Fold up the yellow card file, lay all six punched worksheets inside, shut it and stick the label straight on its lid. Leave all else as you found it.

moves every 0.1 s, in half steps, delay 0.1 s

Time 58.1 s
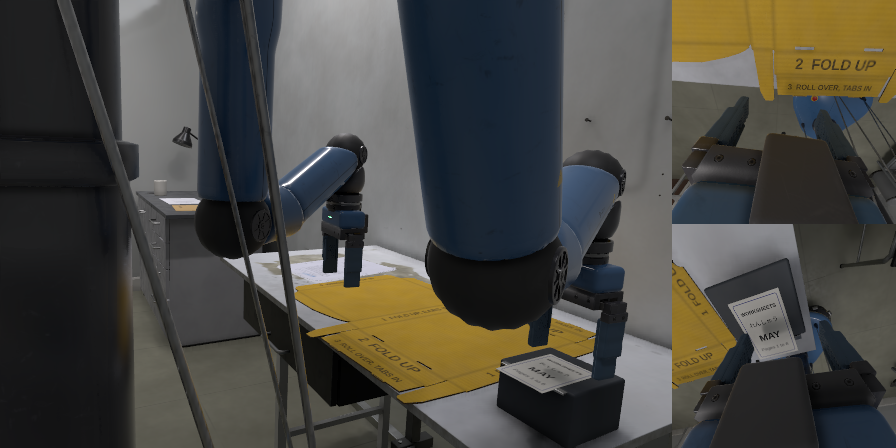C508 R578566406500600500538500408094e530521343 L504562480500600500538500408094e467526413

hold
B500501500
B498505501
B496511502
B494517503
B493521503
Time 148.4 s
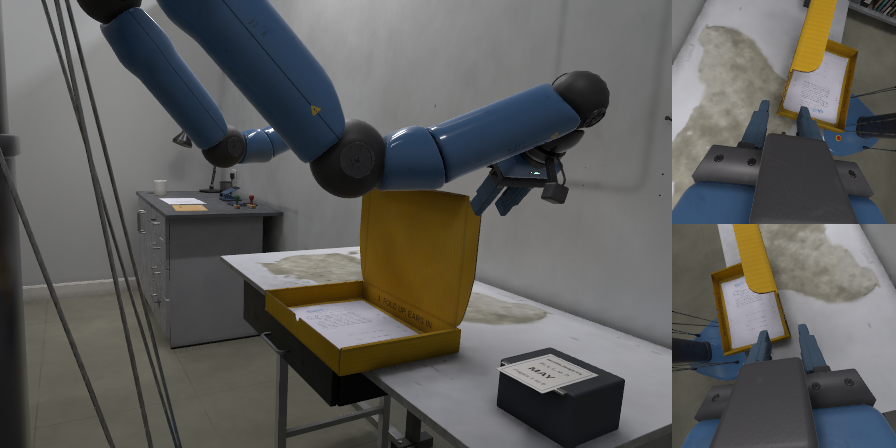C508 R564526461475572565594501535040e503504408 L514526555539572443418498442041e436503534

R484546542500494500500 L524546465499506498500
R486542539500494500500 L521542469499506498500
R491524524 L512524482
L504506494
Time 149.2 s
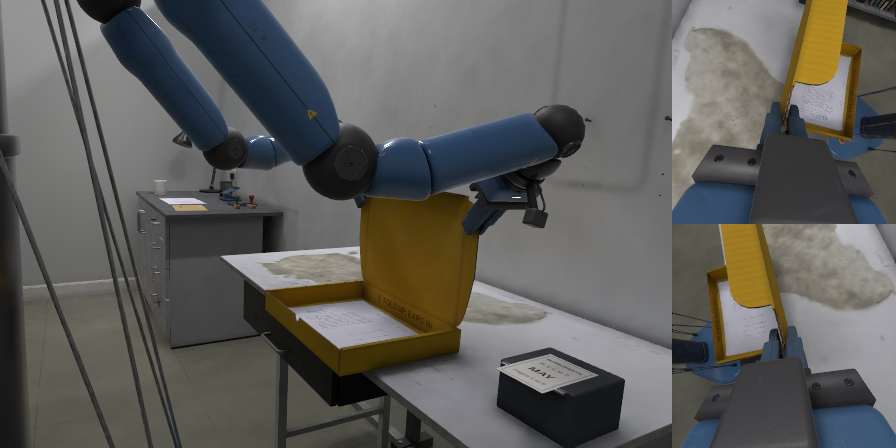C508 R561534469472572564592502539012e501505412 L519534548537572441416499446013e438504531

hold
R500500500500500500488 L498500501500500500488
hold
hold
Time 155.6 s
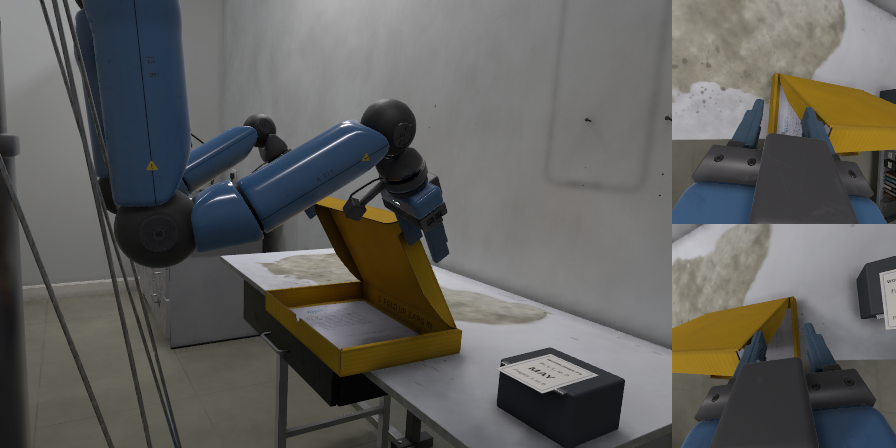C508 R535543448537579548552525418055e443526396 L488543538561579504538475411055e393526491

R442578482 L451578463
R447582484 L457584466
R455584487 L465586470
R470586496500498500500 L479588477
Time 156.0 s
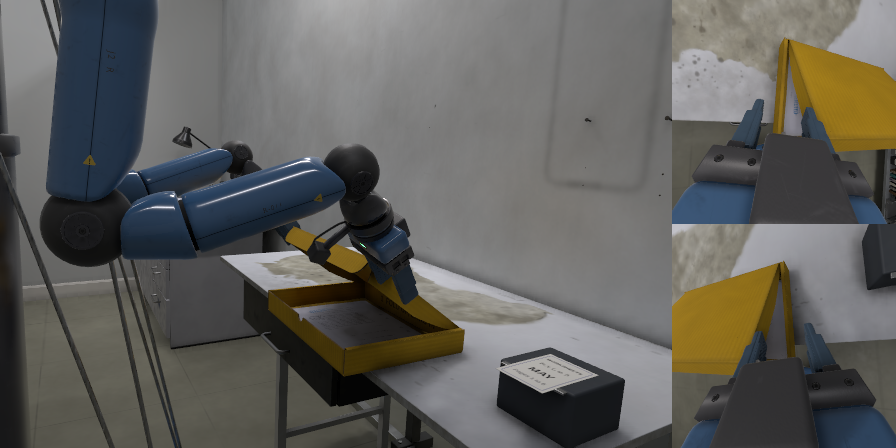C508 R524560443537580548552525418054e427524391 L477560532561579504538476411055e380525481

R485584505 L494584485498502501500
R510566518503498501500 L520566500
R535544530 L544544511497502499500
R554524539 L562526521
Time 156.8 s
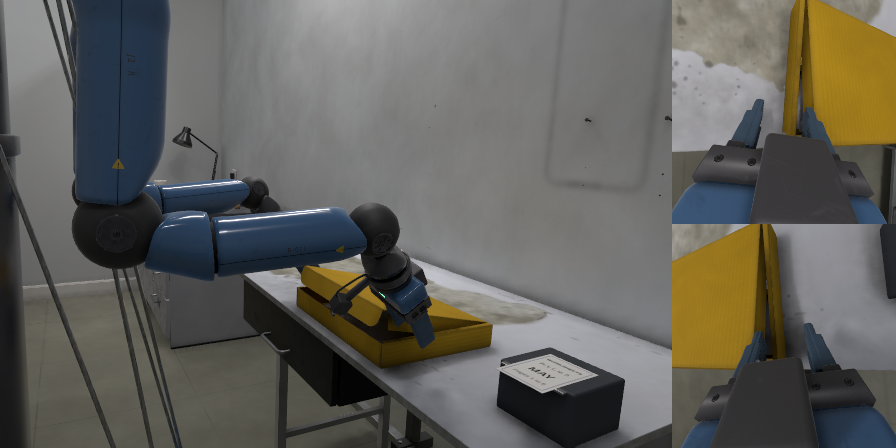C508 R535575449538579548552524418055e437526394 L489575538561579504538475411055e388526488

hold
R496500506 L503500492
hold
R498502505500498500496 L504500494500502500494
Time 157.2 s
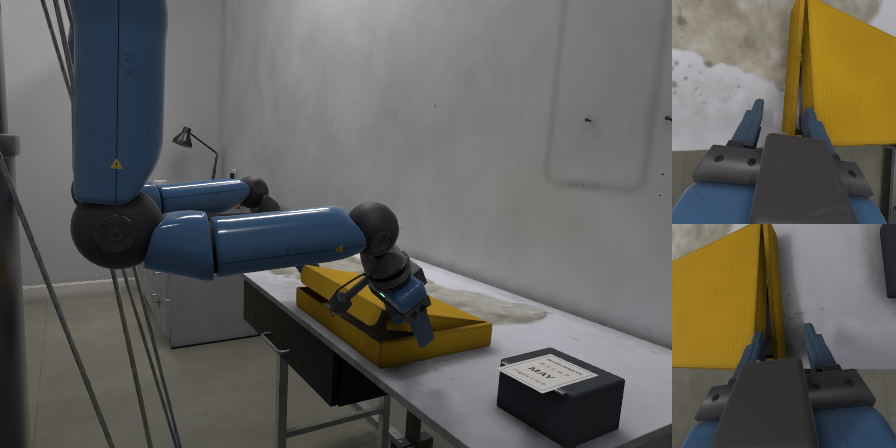C508 R535575449538579548553524418055e437526394 L488575538561579504538475411055e388526488

R496498491 L499490507
R492496473496500500470 L495474519499502498460
R464498463485504500500 L510446518499502498460
R431500463473508499460 L528426505498500501460
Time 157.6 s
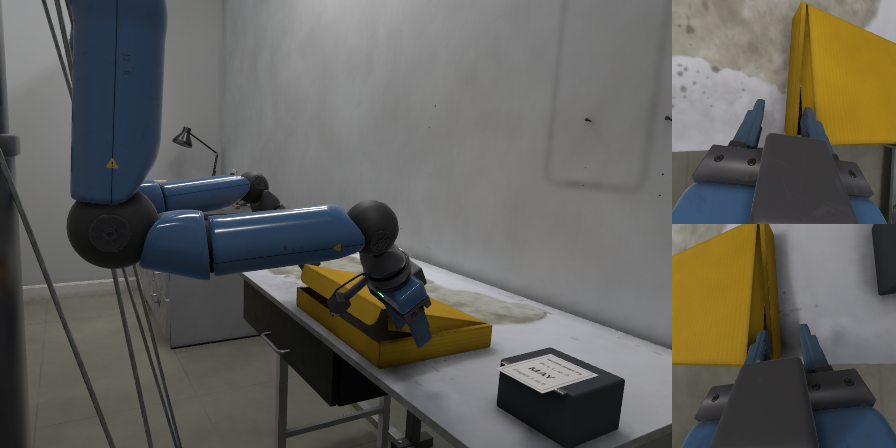C508 R532574444538582543552520417029e434526393 L489569540561579503537475410038e390526489

R417500471468510497471 L547438488496500502462
R421498484468508497500 L561466469491500504500
R435498516479506498500 L572490455487498506500
R447500549494502501500 L577506447485500506500
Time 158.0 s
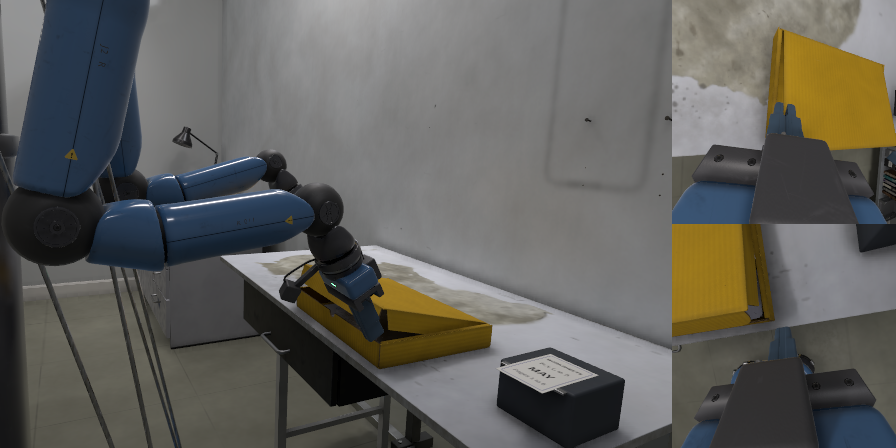C508 R514574442542588522547500412000e425523383 L501560535559581499538471412000e399526495

R456500574 L580512443486500508500
R459500586 L580512443486500508500
R459498590 L580510443484500507500
R458498588 L578510444484500507500
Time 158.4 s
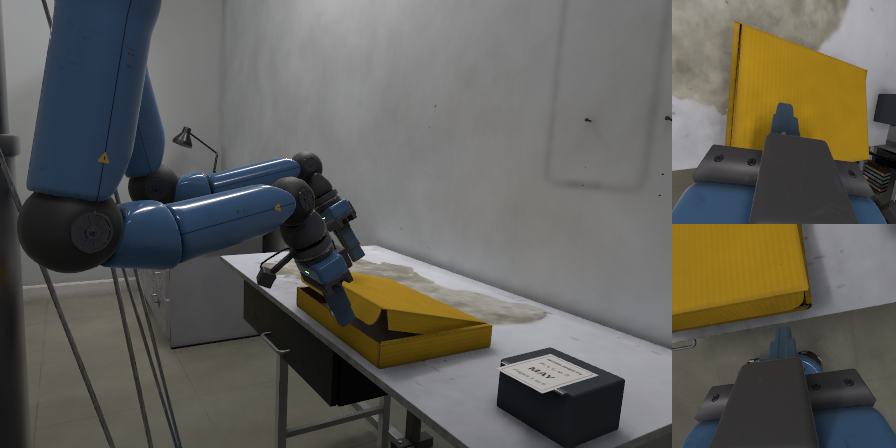C508 R505574460542588522547500412000e434524382 L520563522553584489540464416000e414523499

R458498588 L576512445485500506500
R461498589 L572514449485500506500
R473502584 L557530460491500504500
R489504575 L538546472
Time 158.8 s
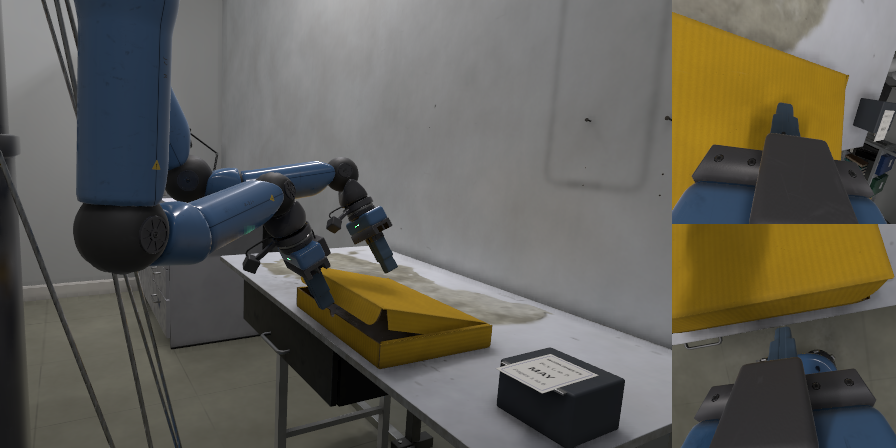C508 R497574479542588522547500412000e443526392 L535567511549585481542458420000e429518501

R497504547 L519542487
L504528498
L498514501
hold
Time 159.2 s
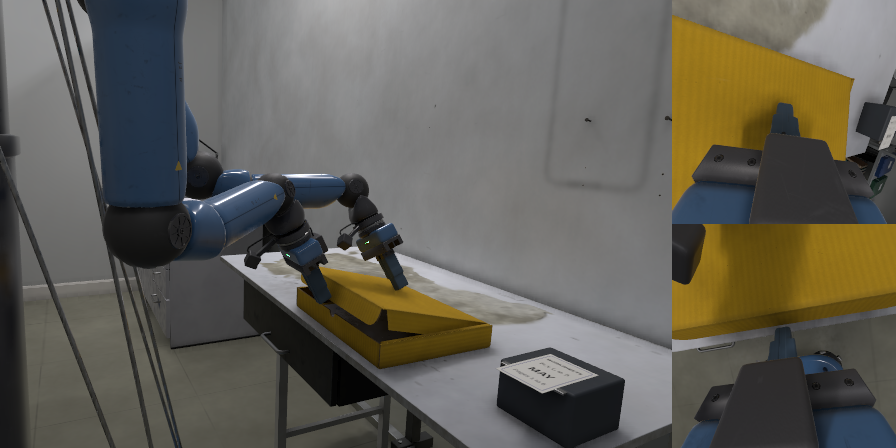C508 R497574485542588522547500412000e445526397 L538573509550585481542457420000e431517501

hold
hold
hold
hold
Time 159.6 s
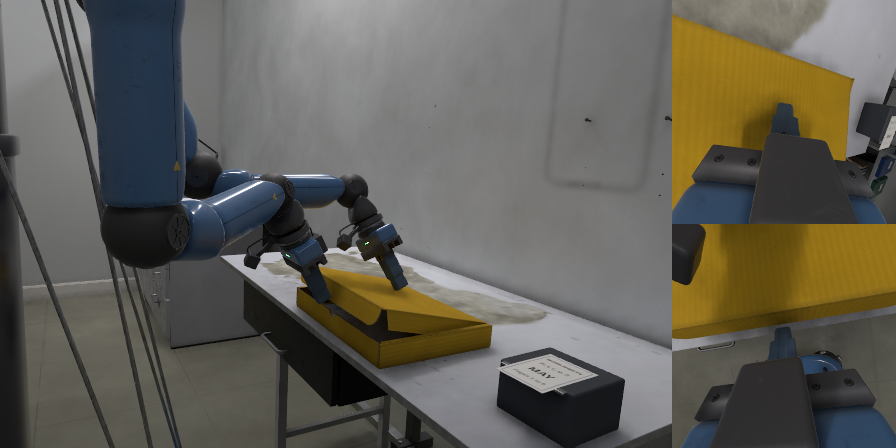C508 R497574485541588522547500412000e444526397 L538573509550585481542457420000e431517501

R508500503
R517502508
R519504509500502500500
R517506510
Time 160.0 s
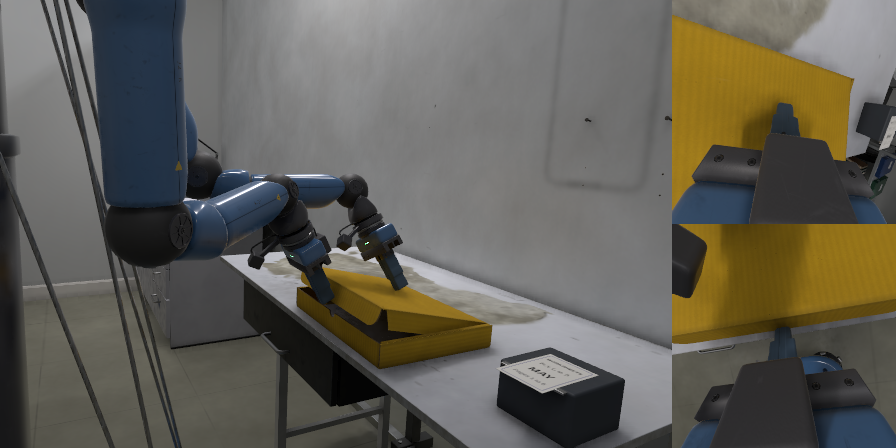C508 R499575486541588522547500412000e445526399 L538573509550585481542457420000e431517501

R512512508 L497510499
R509518505 L496514500
R506518504 L496516500
R506516504 L496520500499500503500
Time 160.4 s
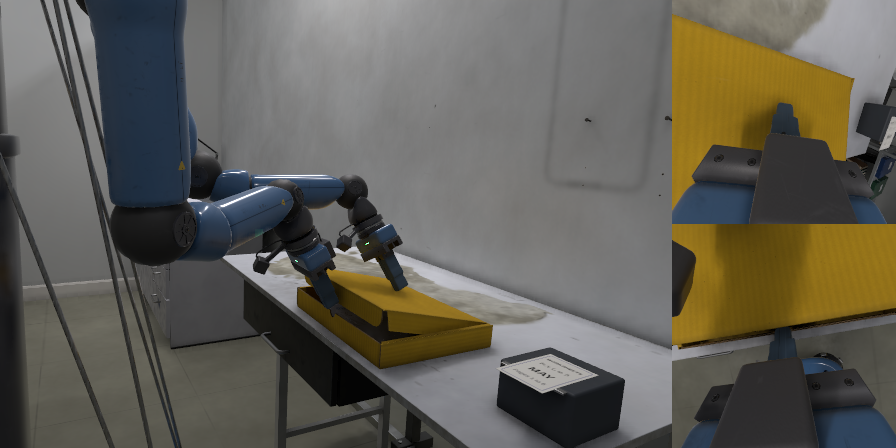C508 R501578487542588522546500411000e446526400 L538574509550584482542457420000e431517501

R505512502 L496518500
R501506502 L496518500
R481498491
R461494480
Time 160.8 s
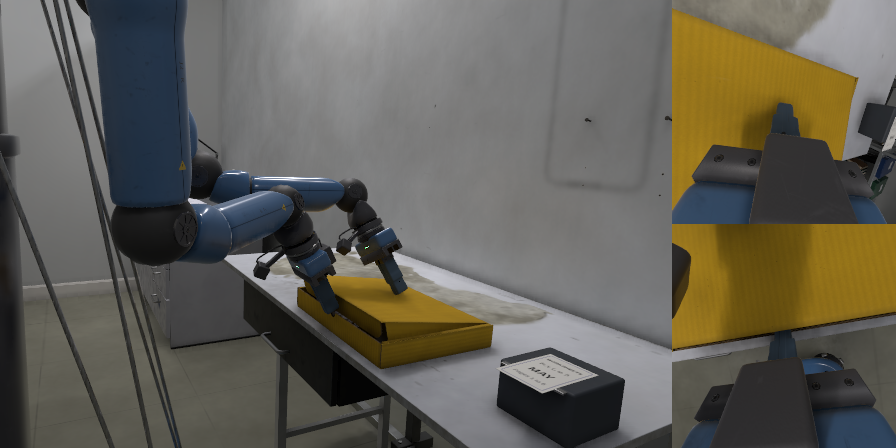C508 R499580486542588522546500411000e445526399 L538576509550585481542457420000e431517501

R469496483
R490498493
hold
R500500500
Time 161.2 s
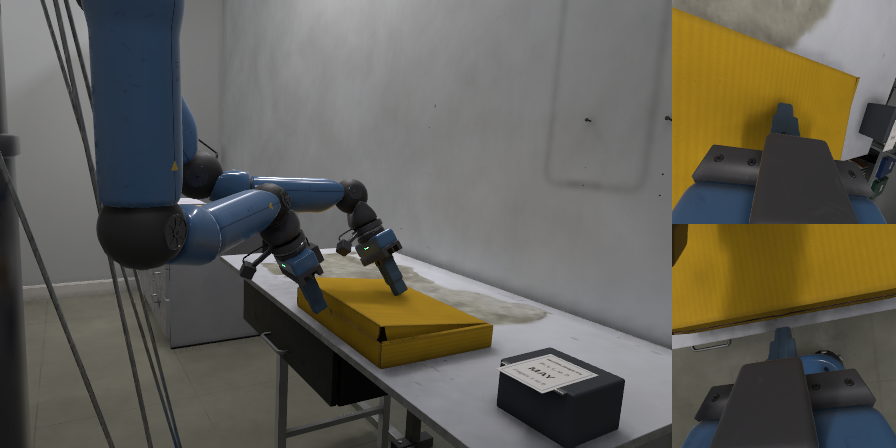C508 R495579484542588522546500411000e444526395 L538576509550585481542457420000e431517501

R499496498
R501478487 L496514502
R505460476 L498520501
R504452470 L498526501
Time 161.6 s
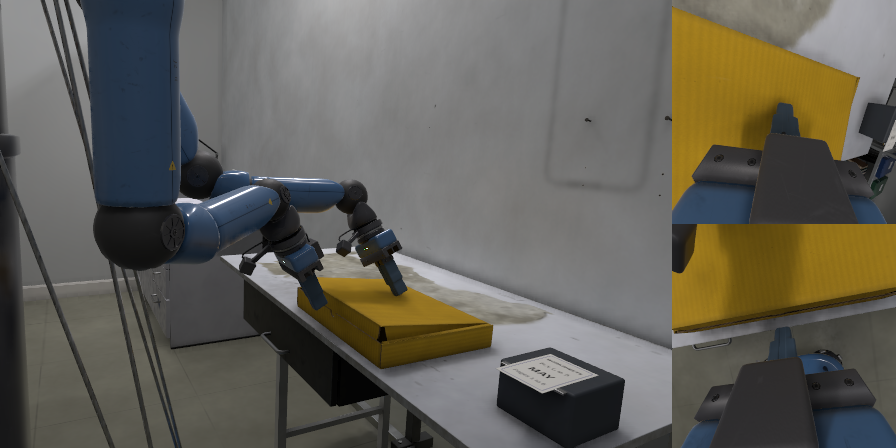C508 R495574481542588522546500411000e443526393 L537577509550585481542457420000e431517501

R504454474 L498526501
R504472483 L498522501
L498524501
L498520501
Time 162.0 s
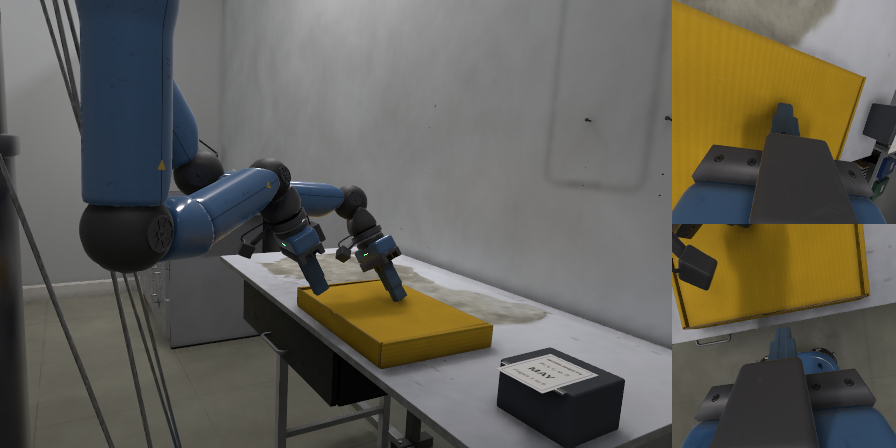C508 R495568477542588522546500411000e442526390 L537580509550584481542457420000e432517501

hold
hold
hold
L498520501
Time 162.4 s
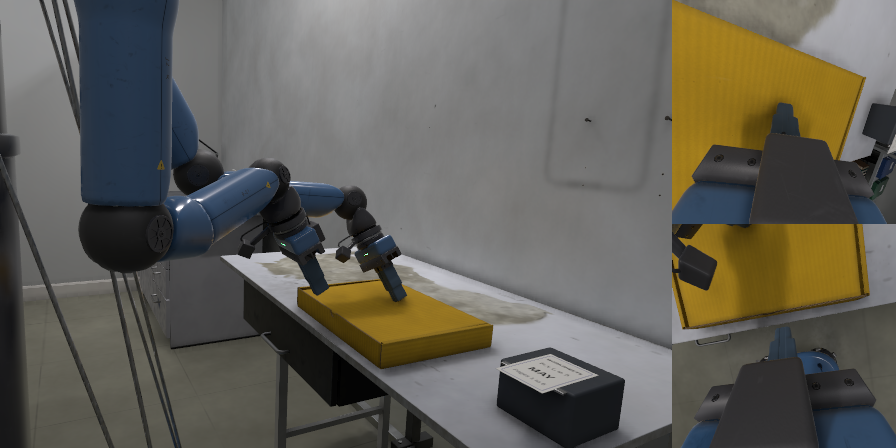C508 R495568477542588522546500411000e442526390 L537580509550584481542457420000e432517501

R506502504
hold
hold
hold
R528498479508512503500 L498488501
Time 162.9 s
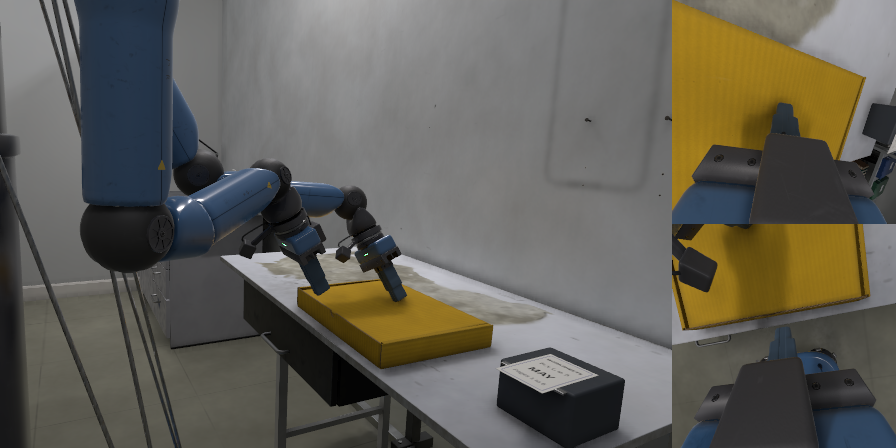C508 R496568477542588522546500411000e442526391 L537580509550584481542457420000e432517501

R552496460518526505500 L497460503
R559494450522530506500 L496460511
R554492450524530505500 L490482517
R554492450522530506500 L487494521
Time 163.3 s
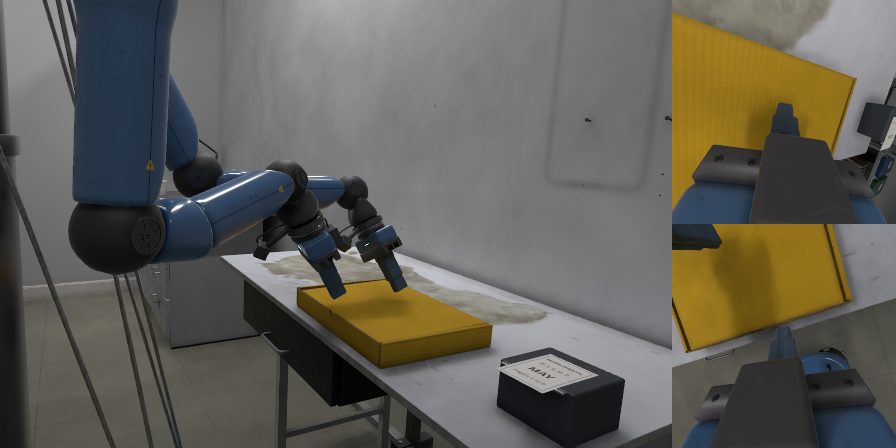C508 R507567469542587526529514405000e437525386 L537574510549585481543458420000e430518501

R557494451522530506500 L488498523
R557496451521530504500 L489500525
R557494451521530504500 L491498524
R557494451522530506500 L490498522
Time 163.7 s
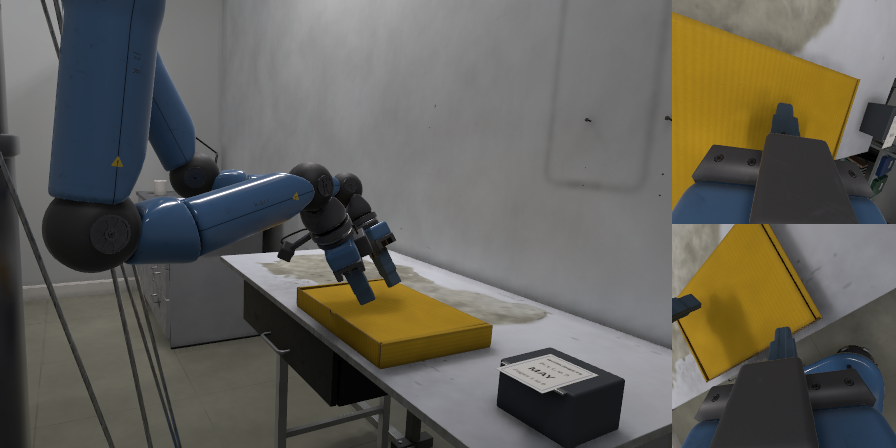C508 R519566458545584531506531405000e433525387 L534573515549585481543457420000e429518503

R554494450522530506500 L488498523
R553494451521528504500 L487498521
R550494450521528504510 L488498523
R549496448523528503507 L488498523
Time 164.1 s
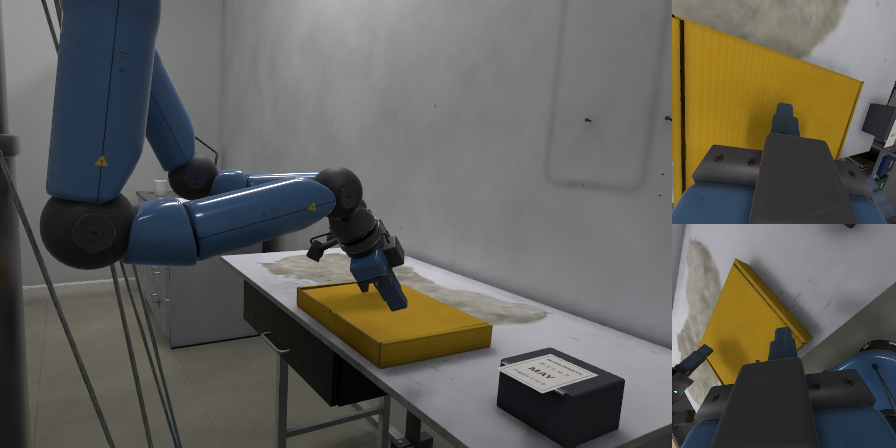C508 R531564447549580534484547413000e431525390 L532573520549585481543457420000e427519504

R549496448522528501510 L490498522
R545498448526526500500 L490498522
R541498445527524497505 L490498522
R540498441526526495500 L489500520
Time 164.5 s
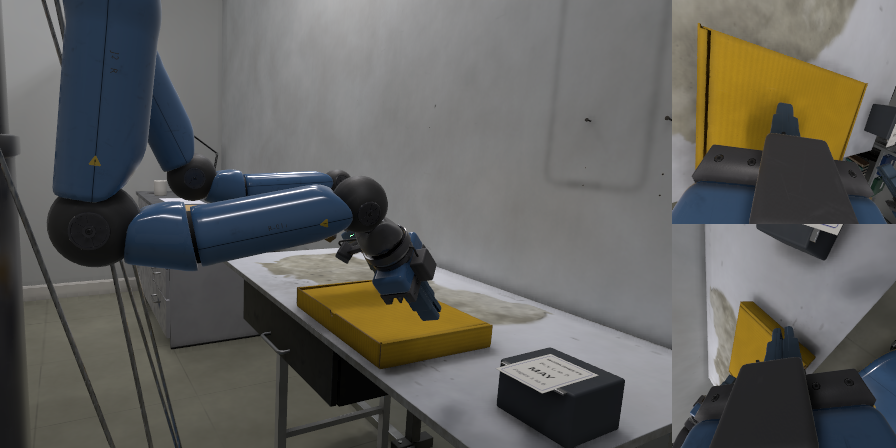C508 R542564435556573539467563429004e431525394 L529572525549585481542457420000e426519506

R540498441527526497517 L489500520
R538500442529524496500 L489498520
R539500444528524494506 L490498522
R535500445526524495500 L492500521
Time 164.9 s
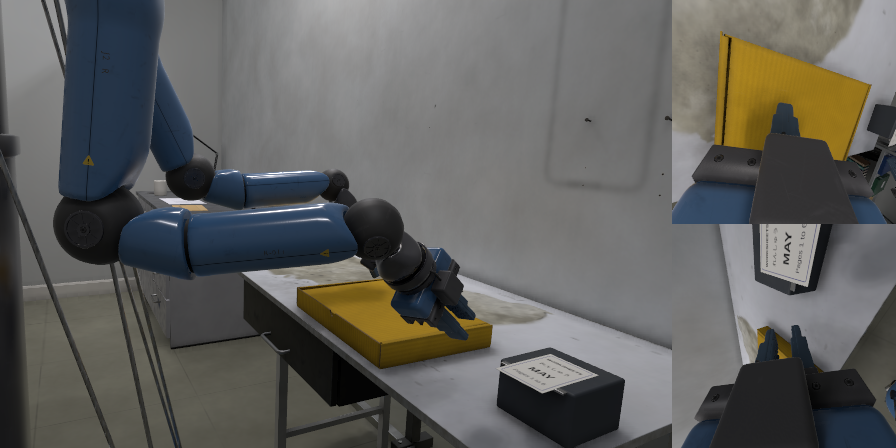C508 R550564422565563542458577452028e432525397 L527572530549585481543457420000e425519507

R530502450526522495500 L491504519
R526508456526516489500 L492520517
R520514461522510481500 L492536512
R513522466521506473500 L496534506
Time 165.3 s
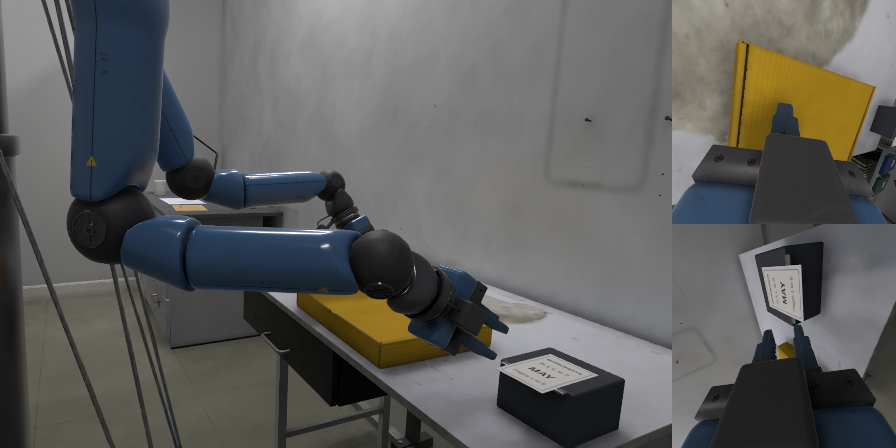C508 R557565411575549544458587474028e435526399 L525575534549585481542457420000e425519508

R509526470519502470503 L499526503
R505528472519500468500 L500522500
R502524475517500469500 L500522500
R503514486509502481500 L500522500
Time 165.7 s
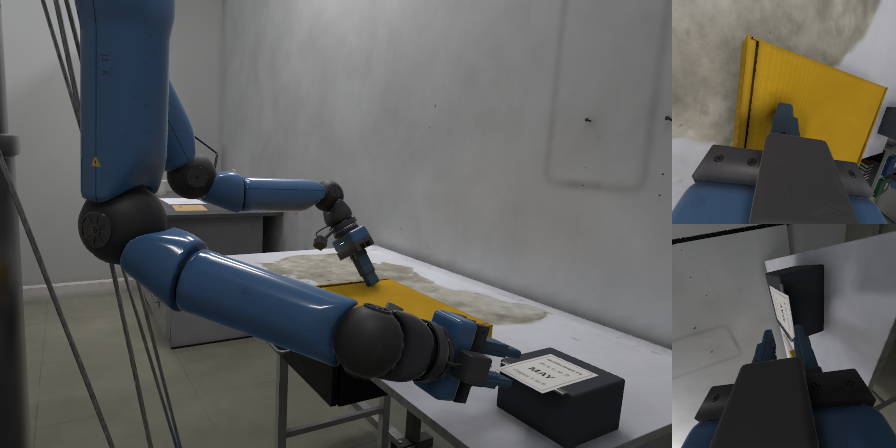C508 R558571404584524548479597489028e440526398 L525580535550585481542457420000e426518509

R505504498501502493500
hold
hold
hold
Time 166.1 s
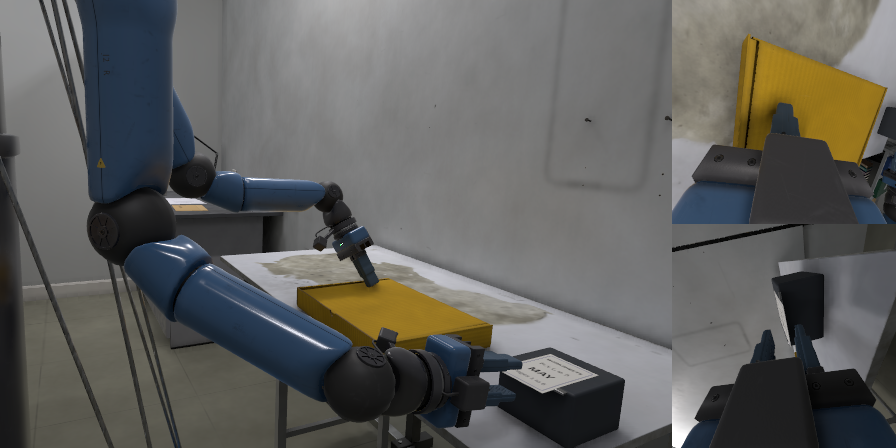C508 R559572403586517548485599492031e441526398 L525580535550584481542457420000e426518509

hold
R518506512
R535512520
R537512521
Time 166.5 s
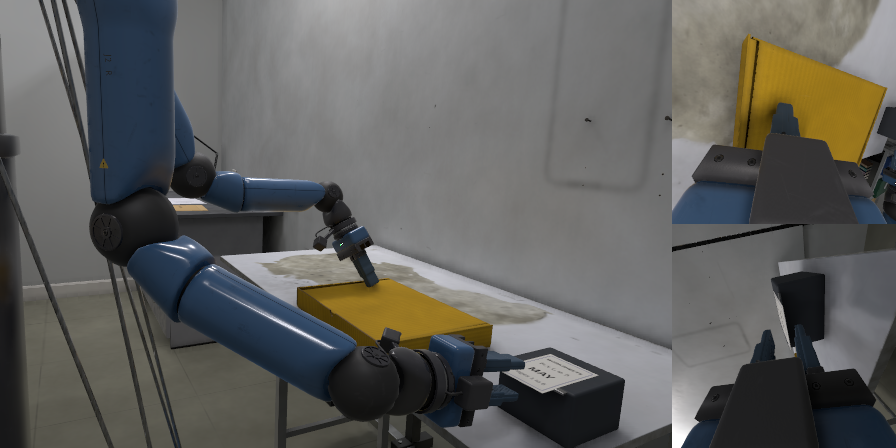C508 R562573405586517548485599492031e444526397 L525580535550584481542457420000e426518509

R530508518
R518504512
hold
hold
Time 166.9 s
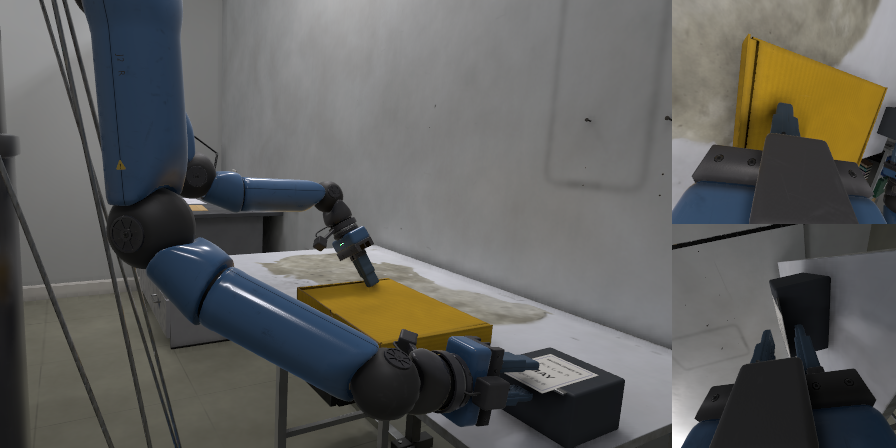C508 R566574407586517548485599491031e447526396 L525580535550584481542457420000e426518509

R503502501500500500489
hold
hold
hold
R503502503500500500490
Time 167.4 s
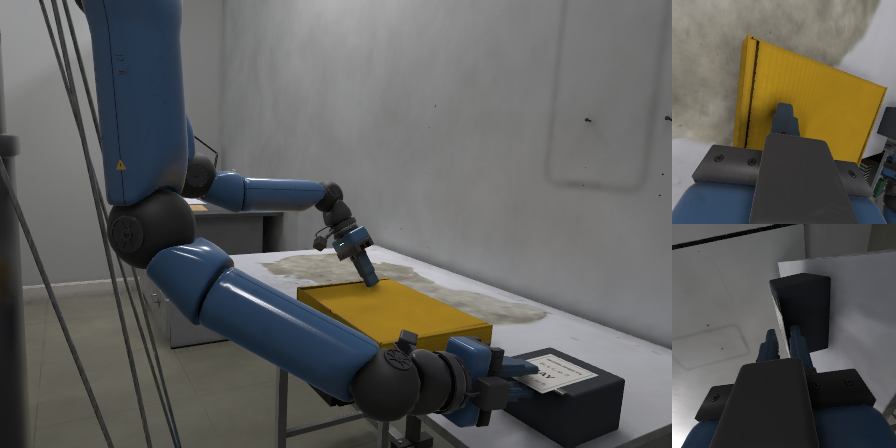C508 R566574407586517548485599492020e447526396 L525580535550584481542457420000e426518509

hold
hold
R501502502499500503490
hold
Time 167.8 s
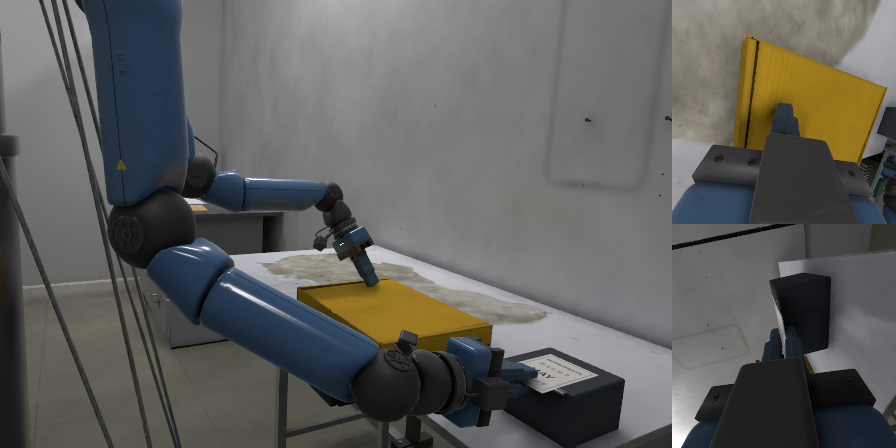C508 R566574407586517548485599492003e447526396 L525580535550584481542457420000e426518509

R501504502
R495496498
R489482494
R489464496495500509500
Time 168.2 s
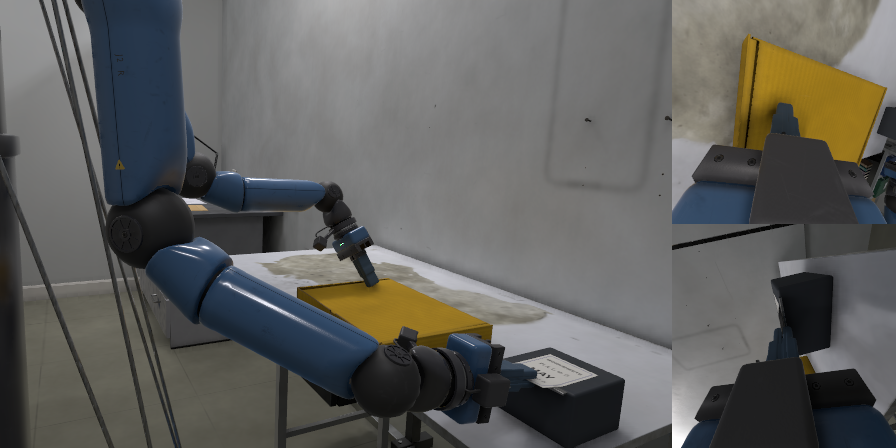C508 R565572406586518548485598492000e444526397 L525580535550584481542457420000e426518509

R494452501490500517500
R497446499489500520500
R497450499490500517500
R500470500494500511500
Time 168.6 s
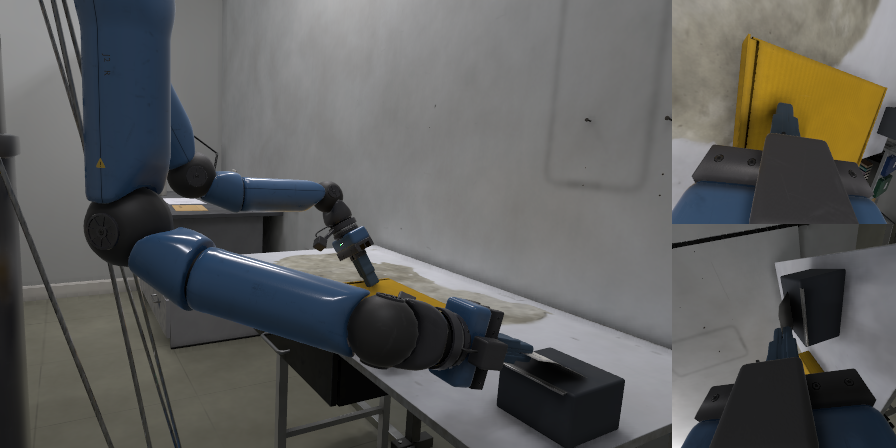C508 R563561405583530546473595485000e438526398 L525580535550584481542457420000e426518509

R503492501
hold
hold
hold
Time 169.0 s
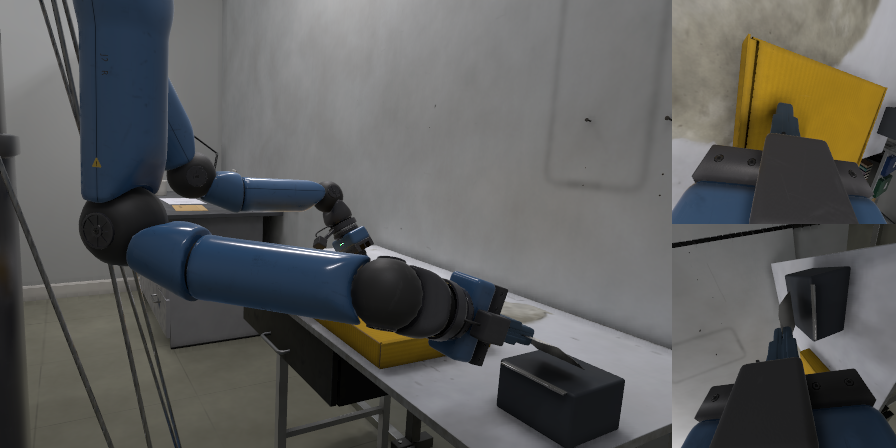C508 R562558405582534546470594484000e438526398 L525580535550584481542457420000e426518509

R489496544494500511500
R472490585488502523500
R464488597485502526500
R466488596486502523500
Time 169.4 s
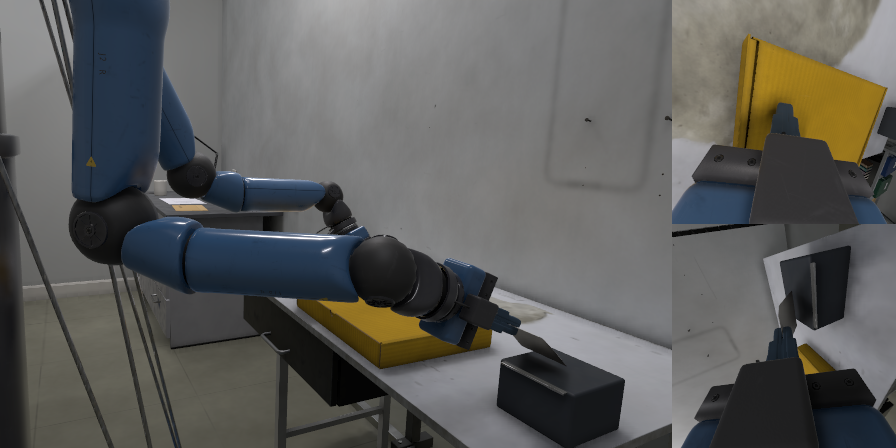C508 R558556417578545543460589479000e432525397 L525580535550584481542457420000e426518509

R467492593488502523500
R467494593488502523500
R465498594493502514500
R466500596498502505500
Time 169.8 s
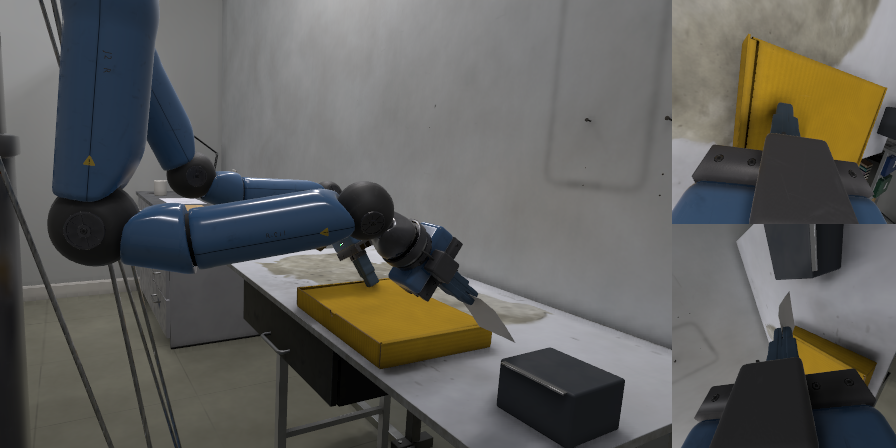C508 R550554437570561537447580471000e432525392 L525580535550584481542457420000e426518509

R464502597
R464504597
R464506597
R464506597
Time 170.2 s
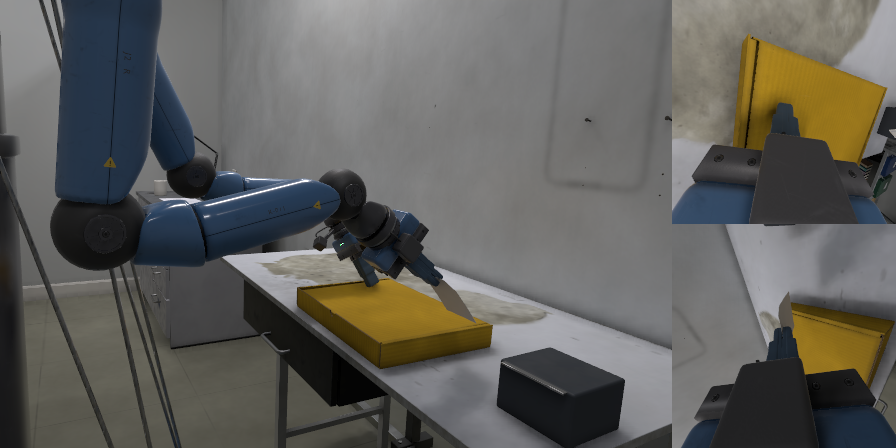C508 R541554458570561536446579471000e437526390 L525580535550584481542457420000e426518509

R462506597
R462504597
R462508597
R463510595
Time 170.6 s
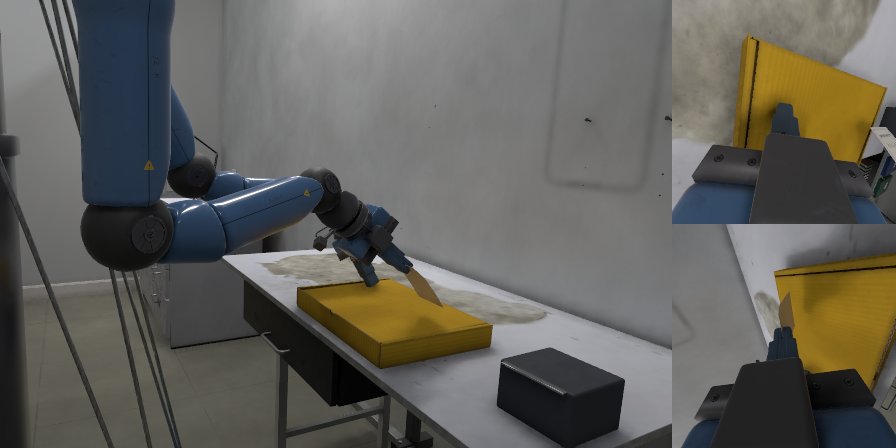C508 R532555480570561536446579472000e444526396 L525580535550584481542457420000e426518509

R461518591506498493500
R463524584509498485500
R477518552
R495506518503500497500
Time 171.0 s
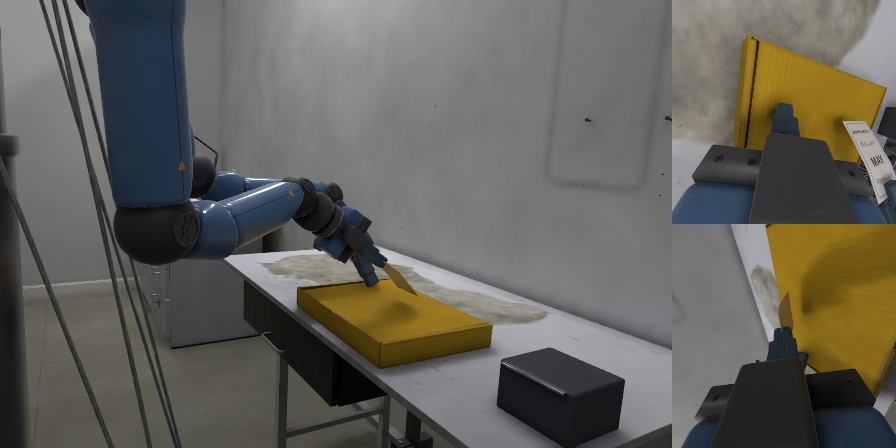C508 R523558498574555539452584474000e447526403 L525580535550584481542457420000e426518509

hold
hold
hold
R503504503
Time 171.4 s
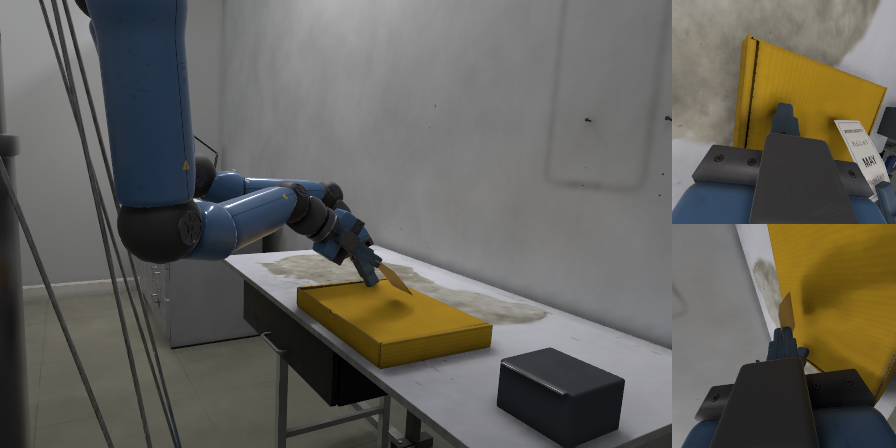C508 R523558499575554539452584475000e447526403 L525580535550584481542457420000e426518509

R509516505
R517534510
R515548509499500503500
R501554502
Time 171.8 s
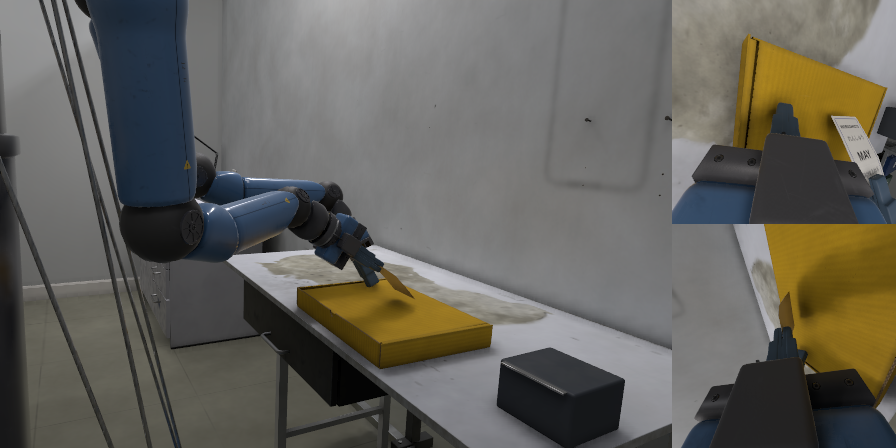C508 R524563500575554539452584475000e448526405 L525580535550584481542457420000e426518509

R491552495
R489550494
R492544497
R496540500
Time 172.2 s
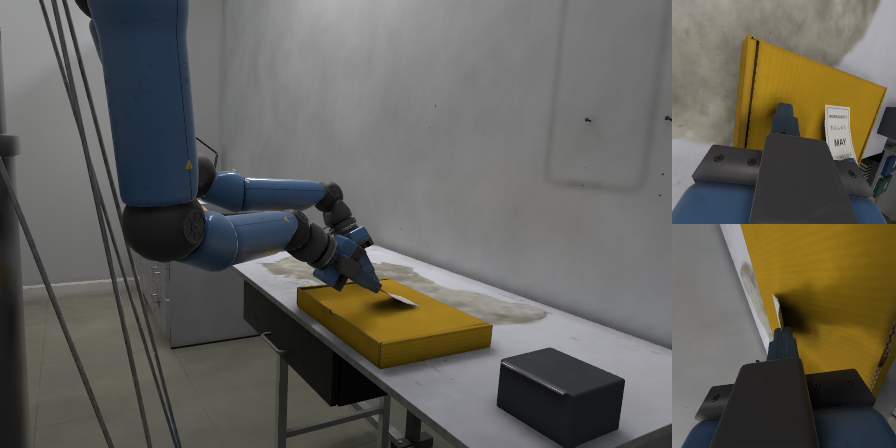C508 R522574498574555539452584475000e448526404 L525580535550584481542457420000e426518509

R498528501500500500516
R501512502
hold
hold
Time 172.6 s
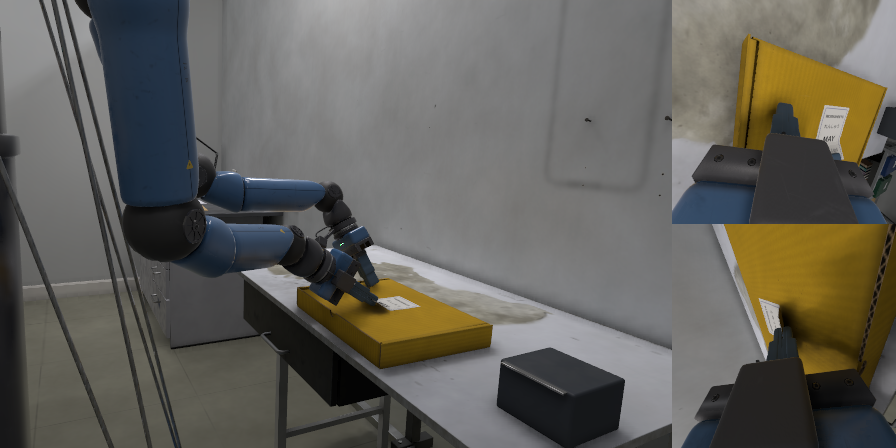C508 R521578498574554539452584475000e448526404 L525580535550584481542457420000e426518509

hold
R503506501
hold
hold
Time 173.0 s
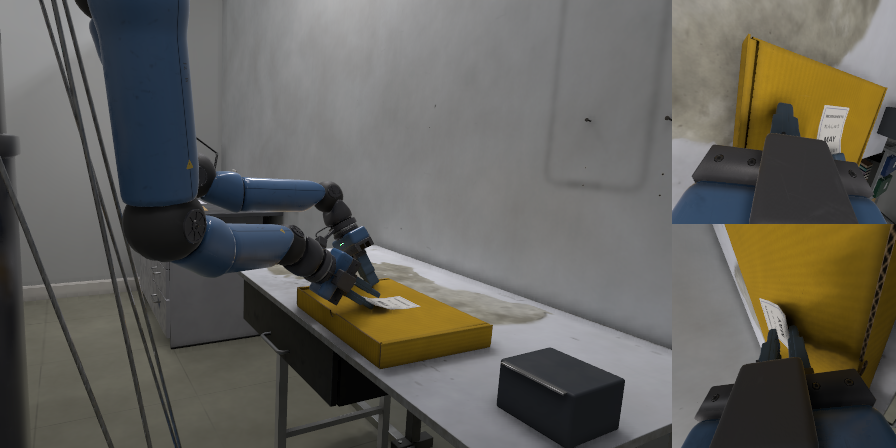C508 R522578498574554539452584475016e448526405 L525580535550584481542457420000e426518509

R497504497497500503500
R483504490493500510500
R472500486493500514500
R469494485492500517500
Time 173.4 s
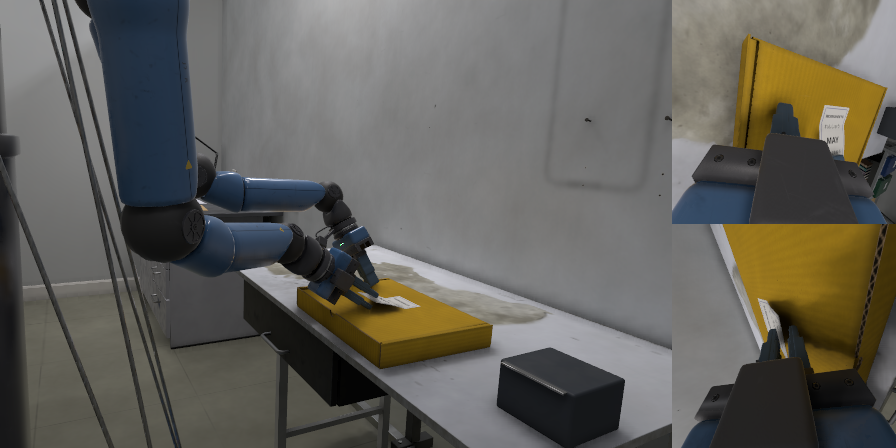C508 R519578497572558538448581473016e447526402 L525580535550584481542457420000e426518509

R471486484490500517500
R469478485491500519500
R475482489491500515500
hold
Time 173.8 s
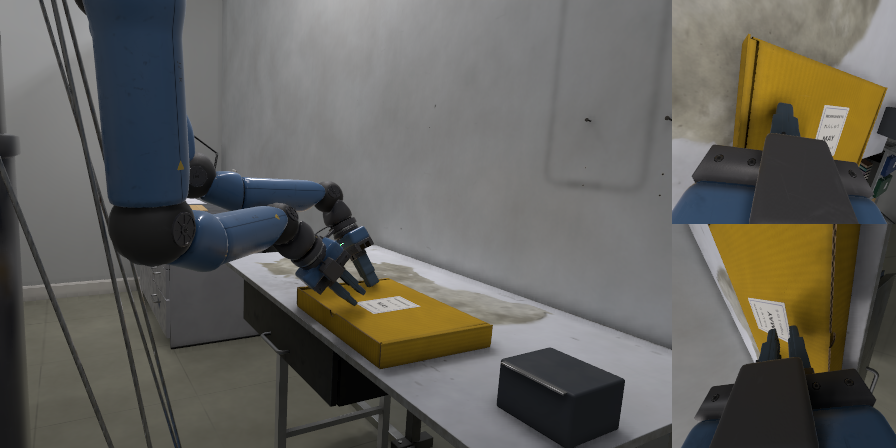C508 R511574493564569534439572468016e445526399 L525580535550584481542457420000e426518509

R503500501499500503500
hold
R503502503
R524500516500500500493
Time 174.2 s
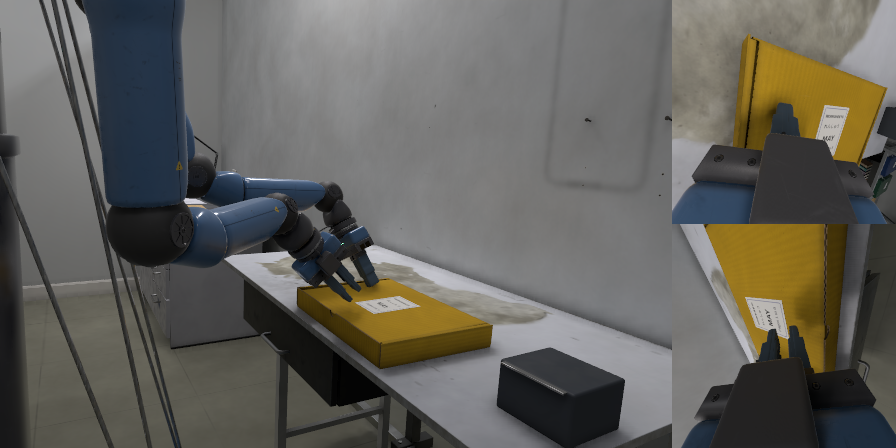C508 R511573492562571533437571467016e445526399 L525580535550584481542457420000e426518509

R564498535
R592498549500500500484
R598498553
R592508551
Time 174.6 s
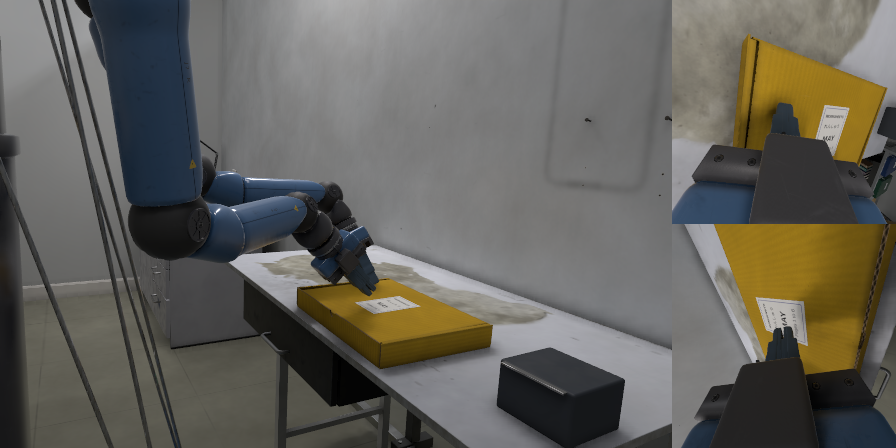C508 R525572500563571533437571467000e453524412 L525580535550584481542457420000e426518509

R586524547
R568536536
R535540520
R501532502
